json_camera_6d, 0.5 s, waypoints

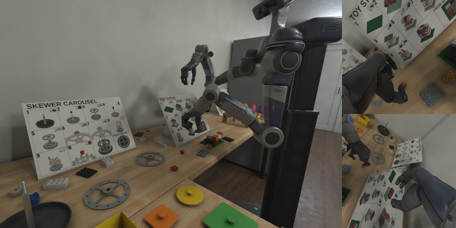R 112 -196 1008, -2 98 22, -80 11 -59, 38, tips 15 20 125, 24 73 126, 6 73 126, -10 40 66, -22 39 59. L 106 92 825, -2 98 21, 64 18 -75, 28, tips 16 -17 107, 16 -77 108, 6 -43 74, -10 -41 66, -21 -39 60. Base. Camera 373, 2 -98 -21
{"right": {"position": [0.112, -0.196, 1.008], "rotation": [0.602, 0.185, -0.777, -0.798, 0.112, -0.592], "gripper": 0.038, "thumb": [0.015, 0.020, 0.125], "index": [0.024, 0.073, 0.126], "middle": [0.006, 0.073, 0.126], "ring": [-0.010, 0.040, 0.066], "little": [-0.022, 0.039, 0.059]}, "left": {"position": [0.106, 0.092, 0.825], "rotation": [0.771, -0.117, 0.626, 0.636, 0.180, -0.750], "gripper": 0.028, "thumb": [0.016, -0.017, 0.107], "index": [0.016, -0.077, 0.108], "middle": [0.006, -0.043, 0.074], "ring": [-0.010, -0.041, 0.066], "little": [-0.021, -0.039, 0.060]}, "base": [0.000, 0.000, 0.000]}

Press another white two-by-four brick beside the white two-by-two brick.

{"right": {"position": [0.112, -0.195, 1.007], "rotation": [0.602, 0.185, -0.777, -0.798, 0.113, -0.592], "gripper": 0.038, "thumb": [0.015, 0.020, 0.125], "index": [0.024, 0.073, 0.126], "middle": [0.006, 0.073, 0.126], "ring": [-0.010, 0.041, 0.065], "little": [-0.021, 0.039, 0.058]}, "left": {"position": [0.105, 0.092, 0.824], "rotation": [0.771, -0.117, 0.626, 0.636, 0.180, -0.751], "gripper": 0.028, "thumb": [0.016, -0.017, 0.106], "index": [0.016, -0.077, 0.108], "middle": [0.006, -0.043, 0.075], "ring": [-0.010, -0.041, 0.066], "little": [-0.021, -0.039, 0.059]}, "base": [0.062, 0.126, -0.209]}
